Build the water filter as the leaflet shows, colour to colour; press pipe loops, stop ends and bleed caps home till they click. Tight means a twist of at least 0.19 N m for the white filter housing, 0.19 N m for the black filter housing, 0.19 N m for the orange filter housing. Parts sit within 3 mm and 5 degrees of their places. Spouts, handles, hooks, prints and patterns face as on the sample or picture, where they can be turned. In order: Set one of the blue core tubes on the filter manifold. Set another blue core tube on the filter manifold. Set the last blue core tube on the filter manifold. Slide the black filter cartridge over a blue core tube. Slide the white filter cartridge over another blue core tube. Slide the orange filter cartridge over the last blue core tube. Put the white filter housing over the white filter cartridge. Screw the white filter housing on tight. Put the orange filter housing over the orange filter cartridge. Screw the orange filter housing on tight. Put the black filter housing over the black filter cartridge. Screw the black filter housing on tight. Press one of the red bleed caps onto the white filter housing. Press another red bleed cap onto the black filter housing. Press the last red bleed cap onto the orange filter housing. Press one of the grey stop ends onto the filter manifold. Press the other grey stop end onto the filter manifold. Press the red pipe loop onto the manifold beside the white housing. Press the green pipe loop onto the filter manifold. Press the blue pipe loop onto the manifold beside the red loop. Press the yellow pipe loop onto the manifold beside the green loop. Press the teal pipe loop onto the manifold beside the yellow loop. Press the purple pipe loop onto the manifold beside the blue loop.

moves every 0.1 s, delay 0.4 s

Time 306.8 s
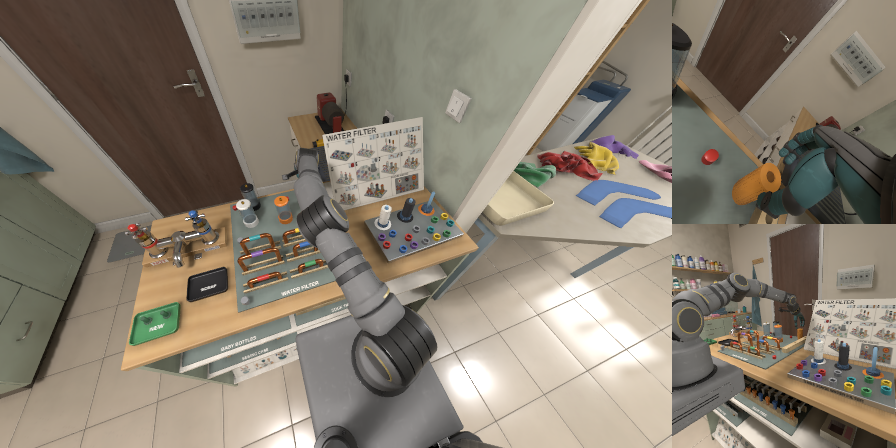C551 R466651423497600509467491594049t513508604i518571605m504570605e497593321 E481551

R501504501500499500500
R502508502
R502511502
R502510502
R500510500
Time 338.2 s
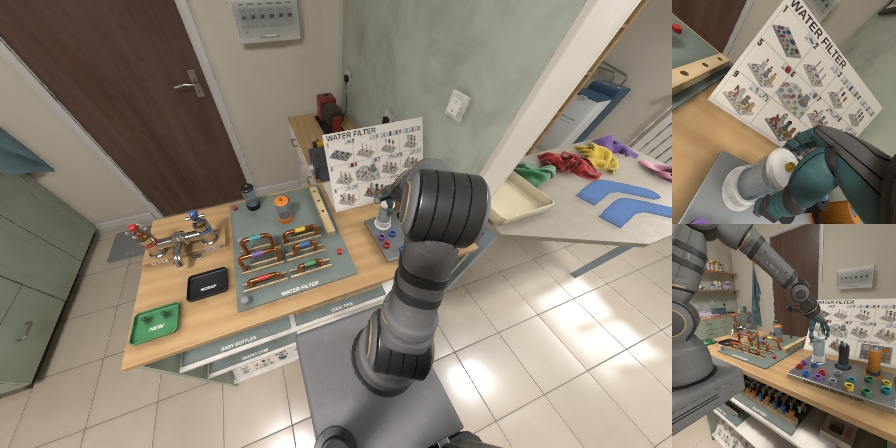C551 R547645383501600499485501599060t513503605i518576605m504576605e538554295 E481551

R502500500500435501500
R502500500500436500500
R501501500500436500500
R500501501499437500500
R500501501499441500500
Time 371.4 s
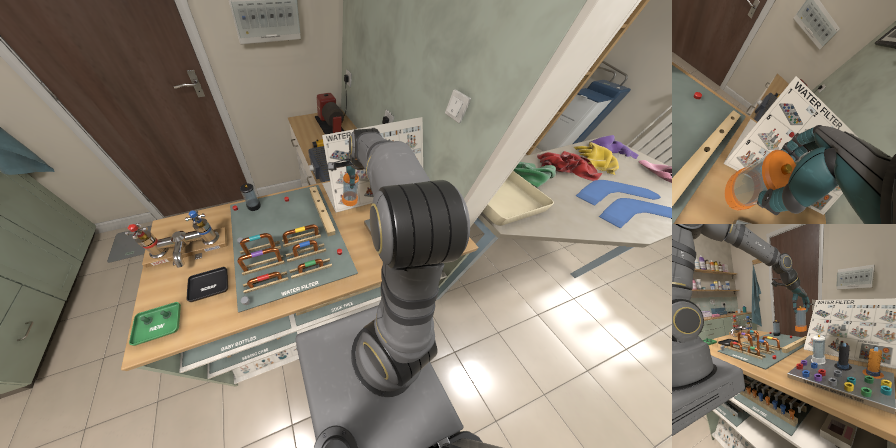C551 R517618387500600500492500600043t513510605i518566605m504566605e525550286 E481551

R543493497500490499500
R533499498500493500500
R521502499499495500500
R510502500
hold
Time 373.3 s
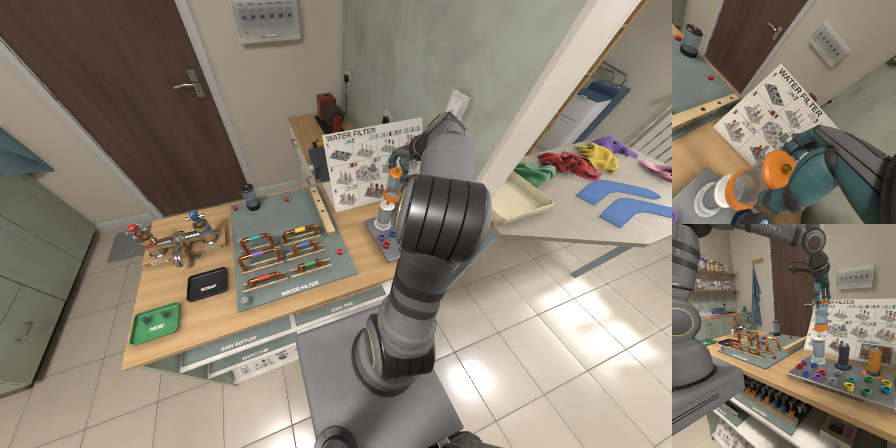C551 R549612384500600500467500594043t513510605i518566605m504566605e533551289 E481551

B501464500
B502452500
B502443501
Rt502518497i498489498 B502439501
B502439501
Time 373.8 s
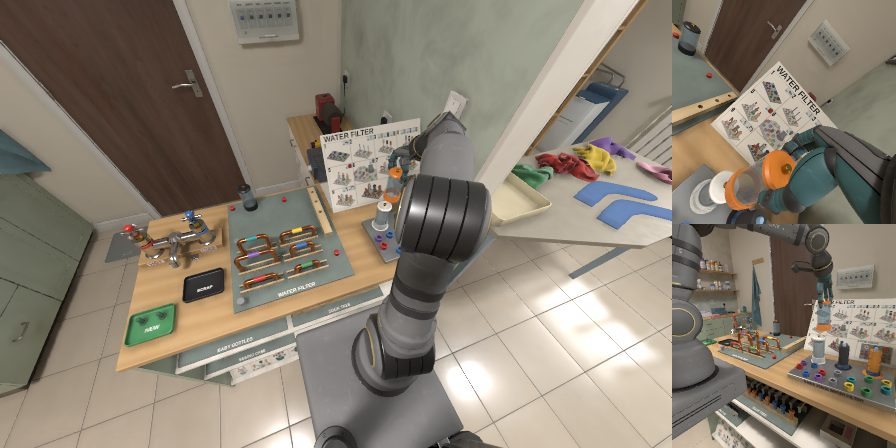C551 R549611385500600500467500594043t513510605i518566605m504566605e534551289 E481551

B502443500
B502452500
B501465500
B500480500
hold
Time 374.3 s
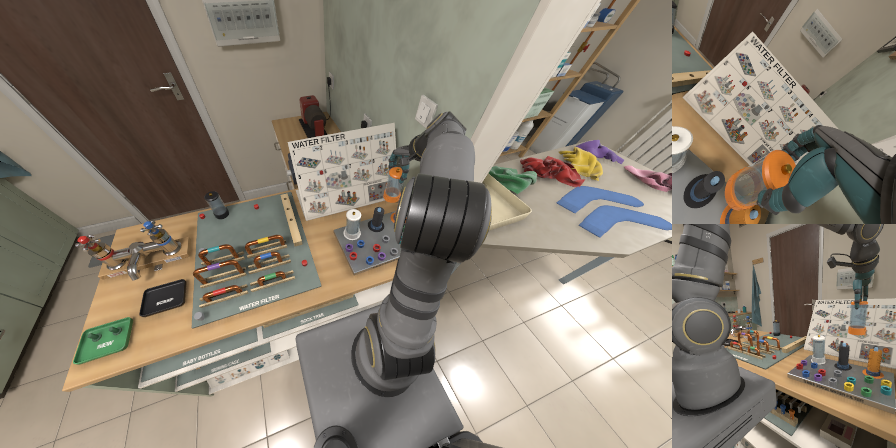C551 R549612384500600500467500594043t514510605i517566605m504565605e532551289 E481551

Rt500518497
hold
hold
hold
R500508501
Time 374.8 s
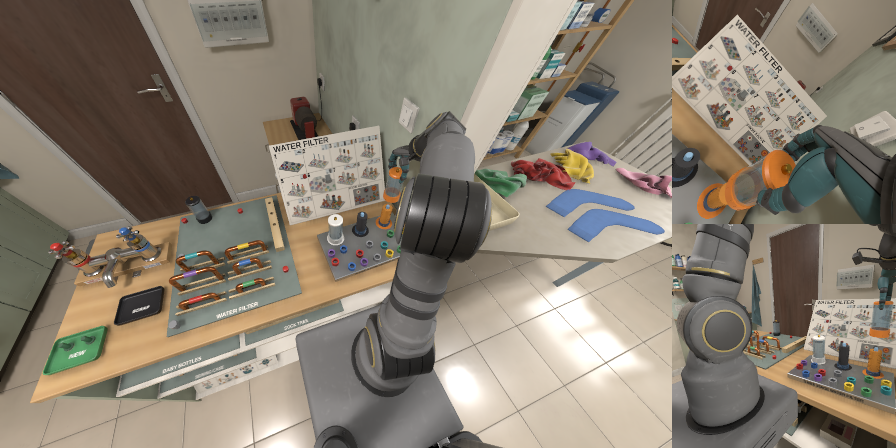C551 R549612384500600500467500594043t514510605i517566605m503565605e532551289 E481551

R500516501500499500500
R500521501
R501519501
R500512501t499518497i500490499
hold
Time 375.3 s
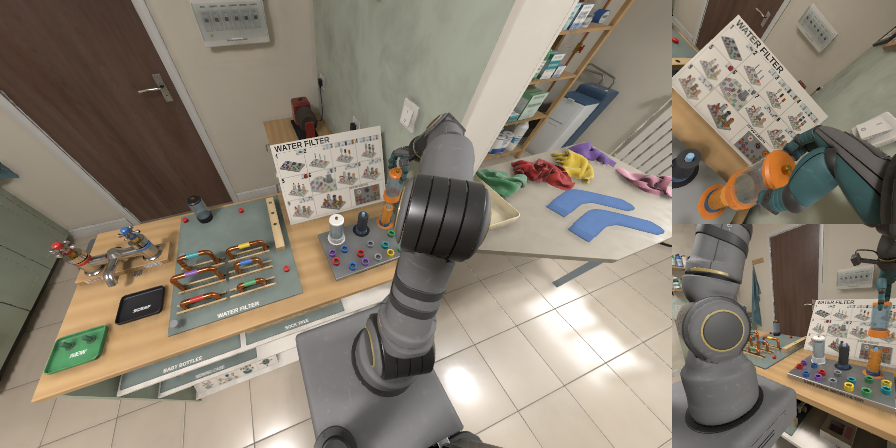C551 R549614385500600500467500594043t514510605i517566605m503565605e533551290 E481551

hold
hold
R500501500
R500504500
R500507500
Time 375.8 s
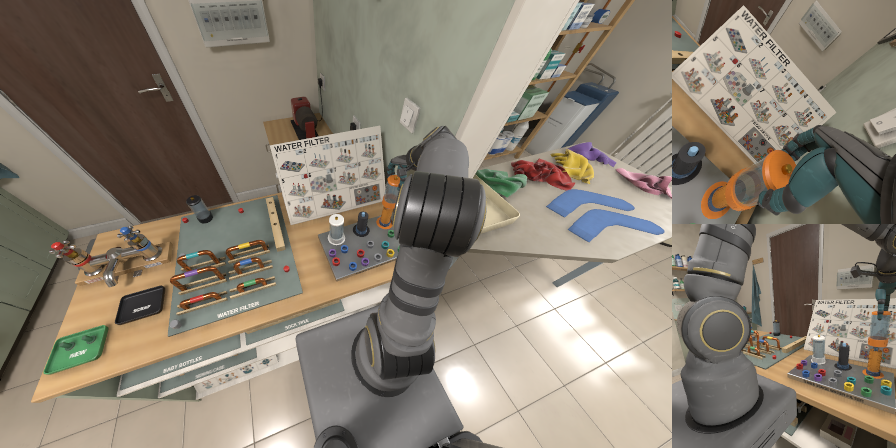C551 R549619385500600500466500594043t512511605i517567605m503566605e533552291 E481551

R500509500
R500512500
R500514500
R500517500
R500519500
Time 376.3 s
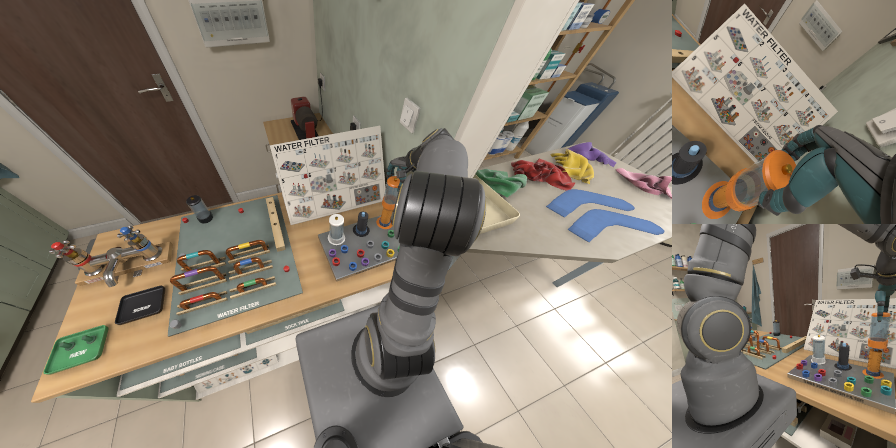C551 R549621385500600500466500594043t512511605i517567605m503566605e533552291 E481551

R501523500
R500525501
R500526501
R500523501
R500520500
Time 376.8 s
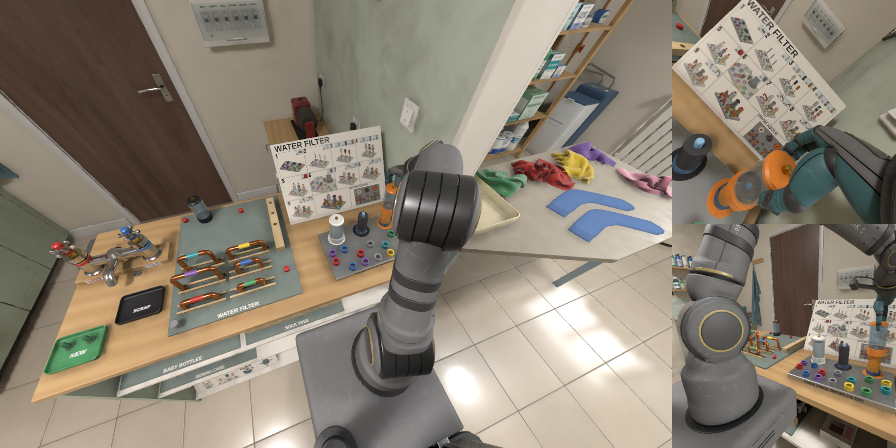C551 R549630385500600500466500594043t512511605i517567605m503566605e533553294 E481551

R500517500
R500513500
R500509500t502518497
R501506500
R501505500
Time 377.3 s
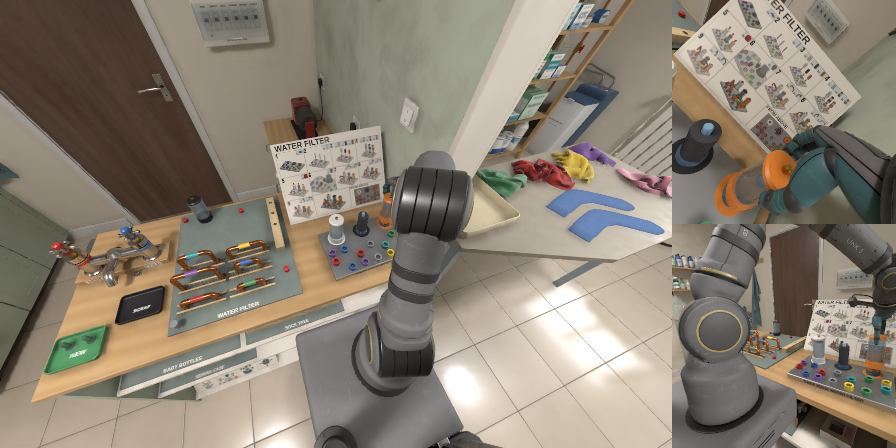C551 R549640385500600500466500594043t512511605i517567605m503566605e534555299 E481551

R501504501
R501503501
hold
hold
R500500500500514500500t501519497i500487498
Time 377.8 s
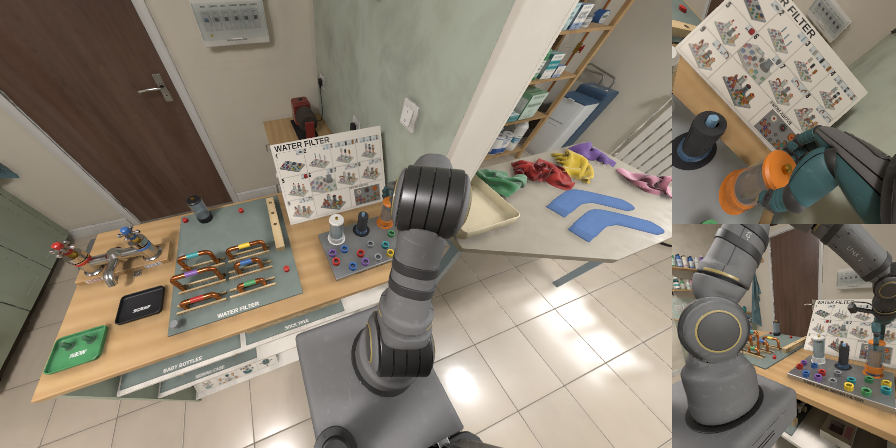C551 R549644385500600500466500594043t513511605i517567605m503566605e534556300 E481551

R500501500500528500500t501521496m500492498
R499501500500539500500i499486498
R499501500499542500500
R499502500499544500500m500491498
R500503500500546500500e432518508
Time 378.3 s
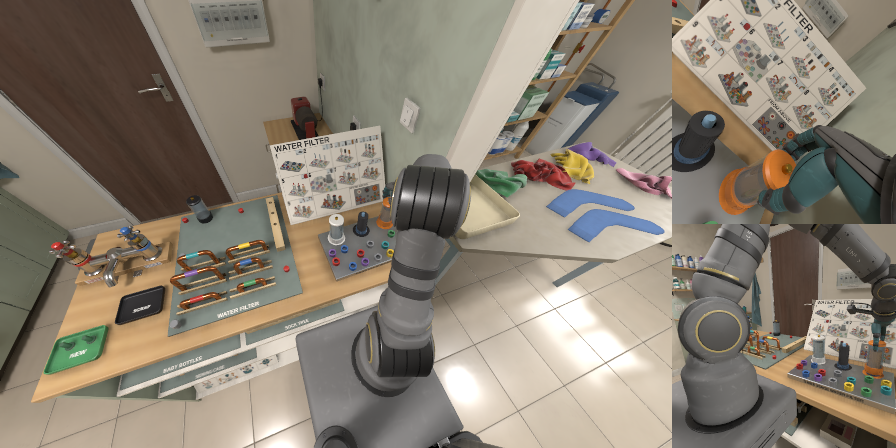C551 R549644385500600500481500598043t513511605i518567605m504566605e532555299 E481551

R500502500500547499500
R500500501500551499500
R500500501500556499500
R499500501500561499500
R499500502500564499500
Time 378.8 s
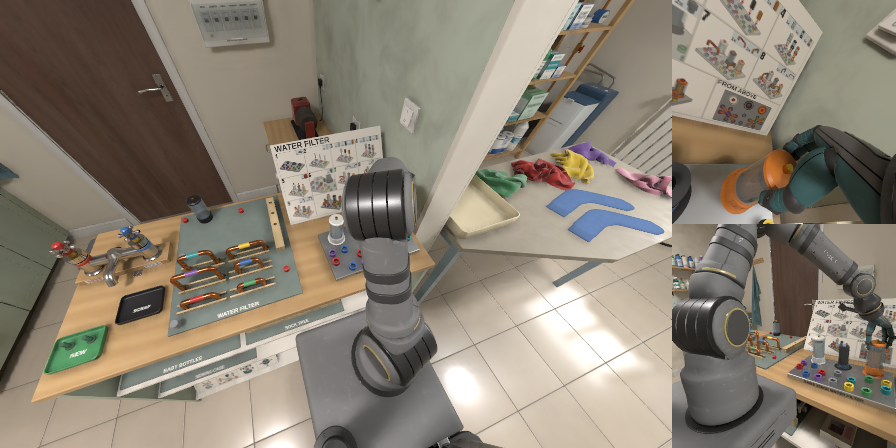C551 R549644385499600500542501591043t512511604i518567605m503566605e518556298 E481551

R500500502499565499500
R500500502499565500500
R500500501499565500500
R500500501500565500500t505521496
R500500501499560500500
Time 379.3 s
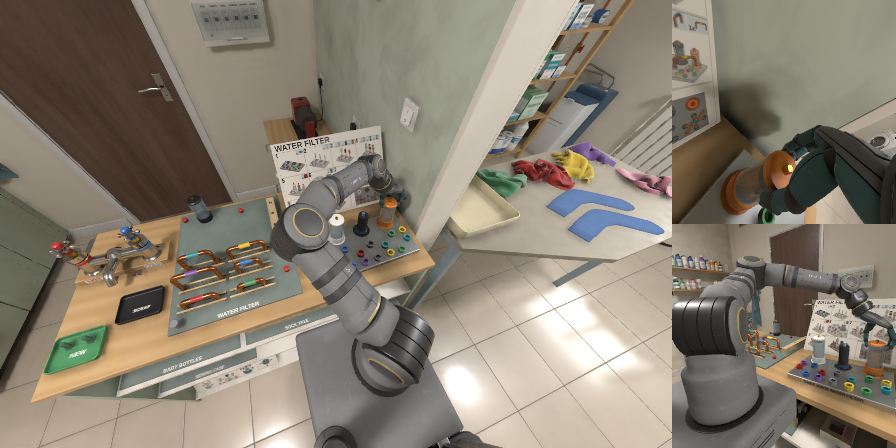C551 R549644385499600501598500521043t511511604i517567605m503566605e487584307 E481551

R501500501499549501500
R501500501499537501500
R501500500500528501500
R500500501500520501500e530498508
hold
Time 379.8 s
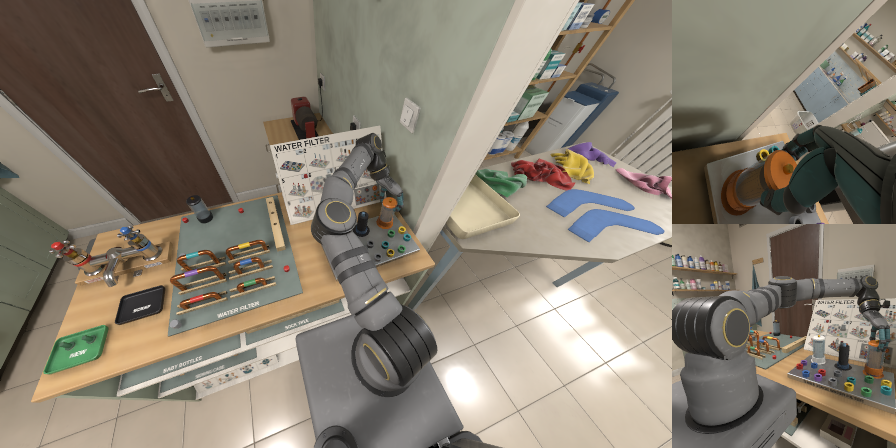C551 R550644385501600500566500425042t511512604i517567606m503567606e506600328 E481551

hold
R500500501500501501500
hold
hold
R500500501500500500500
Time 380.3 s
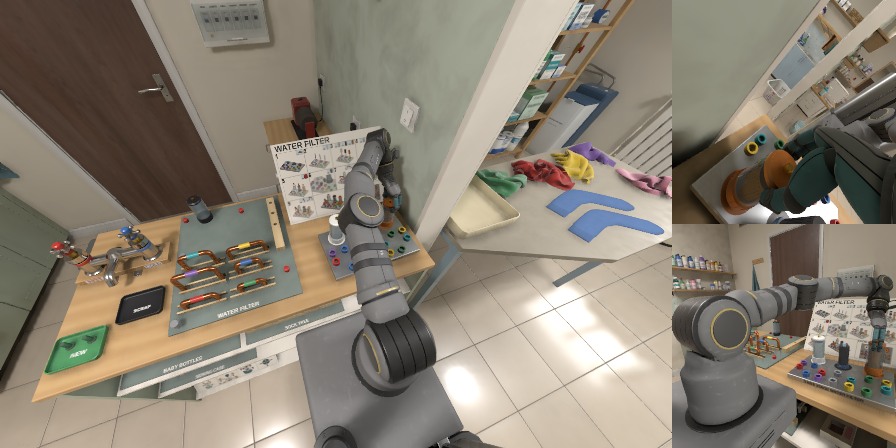C551 R550645385501600500542499409042t512512604i517567606m503567605e517600332 E481551

hold
hold
hold
R501500501500499501500t503513499i500490499m501493499
R501500501500498502500t501503500i500498500m500498500
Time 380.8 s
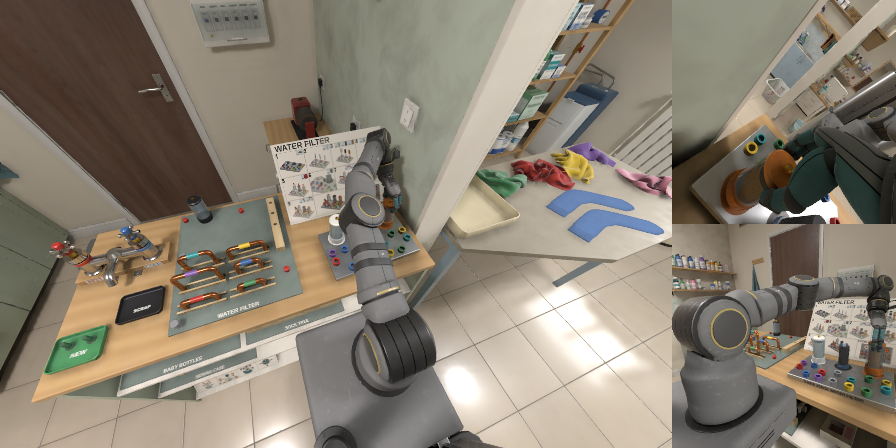C551 R550645385501600500541499409042t512512604i517567606m503567605e517600332 E481551

R501500501500497502500t500499500i500501500m500501500
R501500501500496501500t500499500i500501500m500502500
R500500501500487501500t500498500i500502500m500502500
R500500501500476501500t500498500i500502500m500502500
R499499500500462500500t500493500i500507500m500506500
R499499500500451500500i500507500m501508499
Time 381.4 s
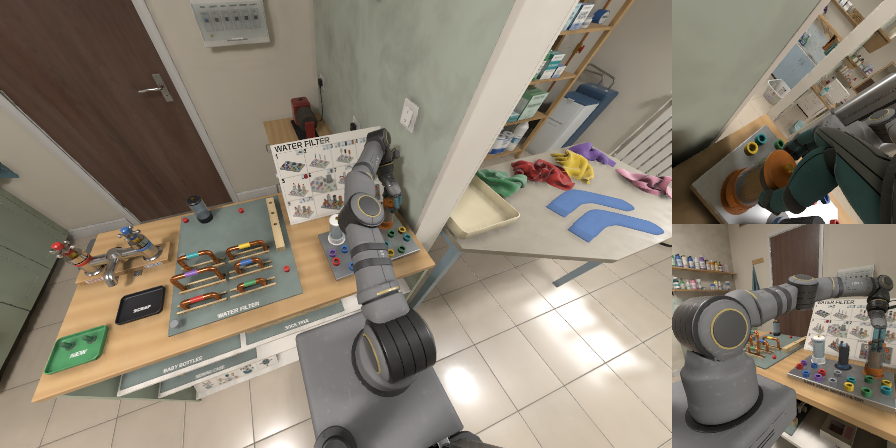C551 R550645385501600500544500410046t512510604i517569606m502569606e517600332 E481551

R499499499500442500500t501495500i500504500m501506500
R499499499500438500500m501502500e453472458
R499499499500436499500m500499500
R500499499501436499500
R500500499501435499500
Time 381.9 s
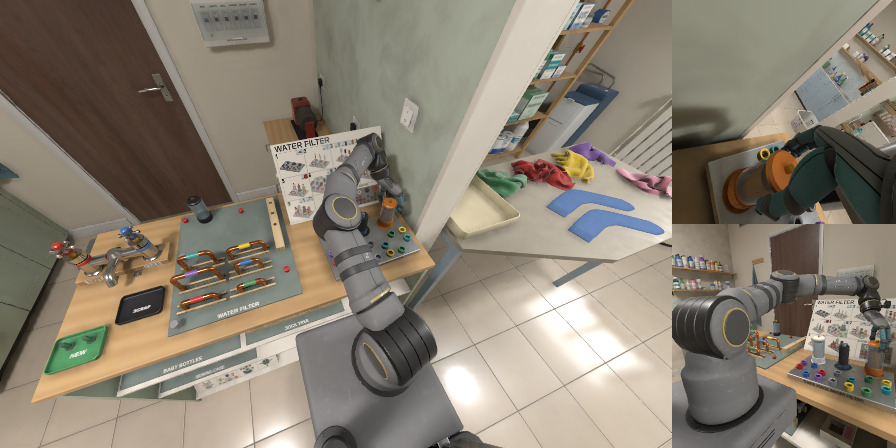C551 R549645385499600500582501443059t512504605i517576606m503576605e503595325 E481551

R501501498500436500500
R500502498500437500500
R501502499500439500500
R500499500501444500500e583456482
R501496501501450500500e575473486
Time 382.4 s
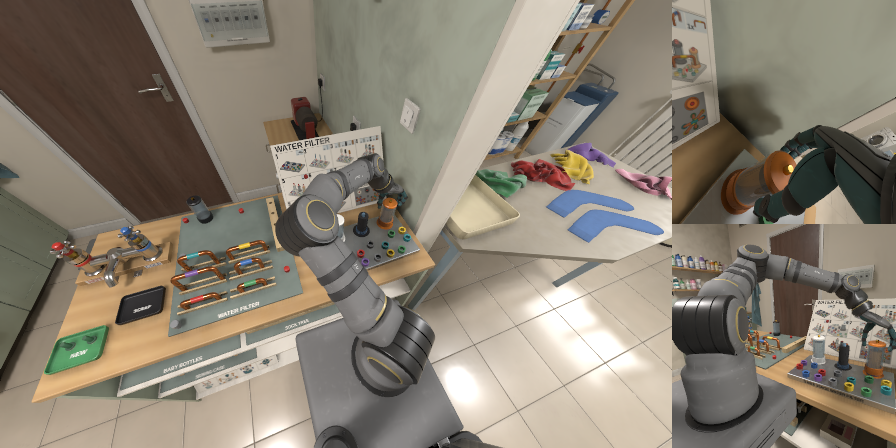C551 R549645385499600500592501540060t513503605i517576606m503576605e491578307 E481551

R501495501501455500500e561487491
R502496502501457500500e548495497
R502497502501457501500e536501503
R501498502501462501500
R500499502501468502500
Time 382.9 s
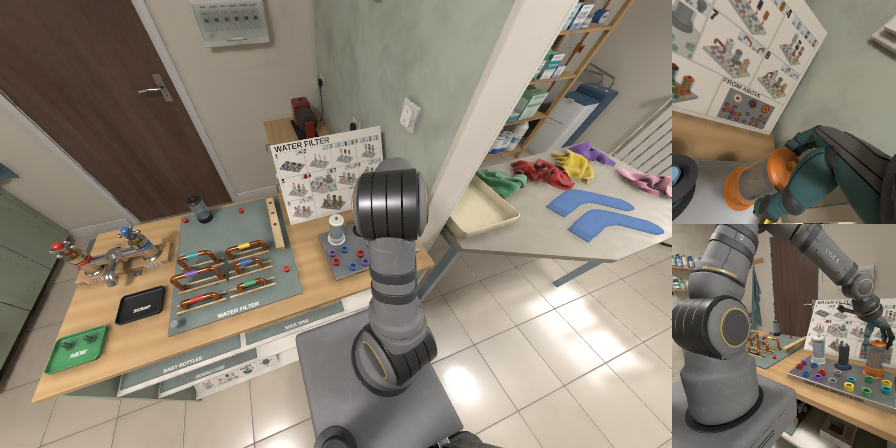C551 R549645384500600499526501597060t513503605i517576606m503576605e521555298 E481551

R500500501501480501500
R501500501
hold
hold
Rt500505500i500497500m500495500
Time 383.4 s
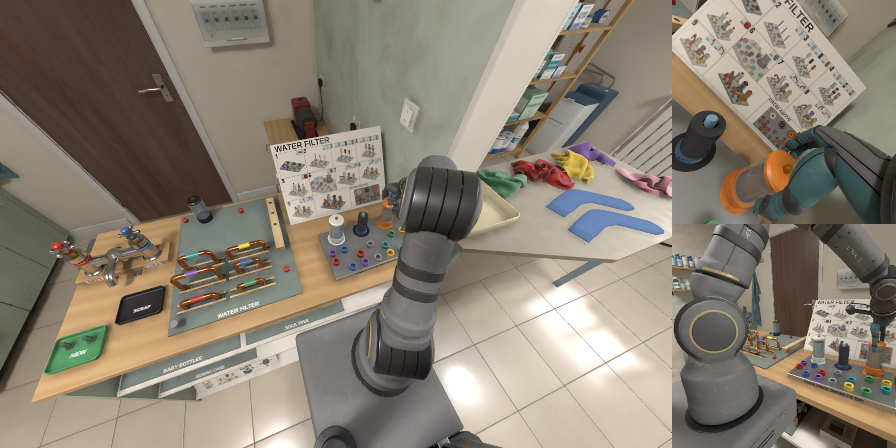C551 R549644384500600500467500595060t513503605i517576606m503576605e536555299 E481551

R500500500499501500500
R500500500499502500500t500505500m500495500
Rt500504500i500497500m500495500
R500500500500502500500t500504500m500495500
R500500500500504500500t500504500i500497500m500495500
R500500500500513500500t500504500i500497500m501500500
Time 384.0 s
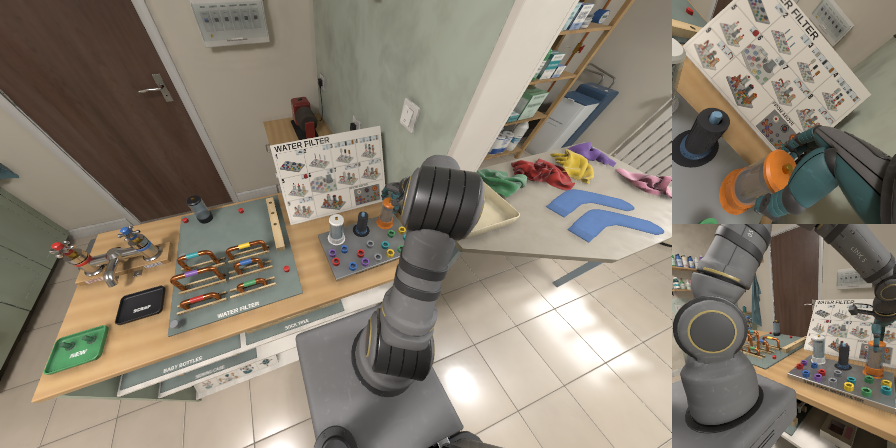C551 R549644385500600500464500593055t513506605i517574606m503572605e537556300 E481551

R500500501500523500500t500504500i500497500
R500500500500532500500t500499500i500497500
R500501500500537500500t501506499m499496499
R499501500500540500500t502514498i500493499m499493499
R499501501500541500500t502521496i500488498m500491498
